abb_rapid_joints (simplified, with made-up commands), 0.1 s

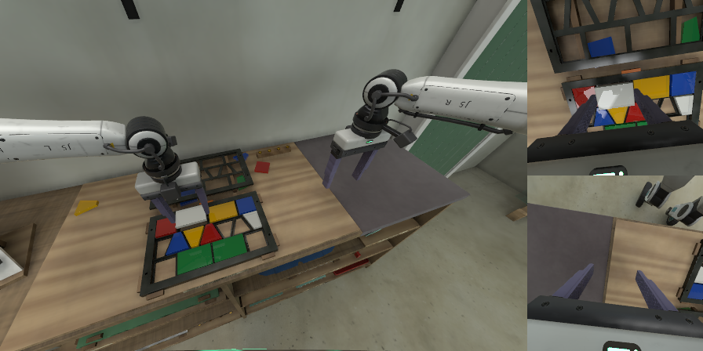R joints 103 42 -106 89 -80 83 -153, 512 -237 113, 0 0 -100, -31 95 0, 96. L joints 104 47 -114 111 -86 74 79, 427 214 59, 0 0 -100, 31 -95 0, 84. Torso joints 381. Base. Head 0 46. Camera 151 0 501, 70 0 -72, 0 -100 0
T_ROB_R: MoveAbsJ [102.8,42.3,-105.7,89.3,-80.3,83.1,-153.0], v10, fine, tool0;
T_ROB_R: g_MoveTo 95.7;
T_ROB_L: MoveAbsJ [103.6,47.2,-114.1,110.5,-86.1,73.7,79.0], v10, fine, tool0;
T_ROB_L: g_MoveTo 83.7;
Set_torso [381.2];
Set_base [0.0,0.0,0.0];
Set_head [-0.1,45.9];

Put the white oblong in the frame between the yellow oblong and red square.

T_ROB_L: MoveAbsJ [102.9,47.0,-114.4,110.3,-86.7,73.1,79.1], v30, fine, tool0;
T_ROB_L: g_MoveTo 69.4;
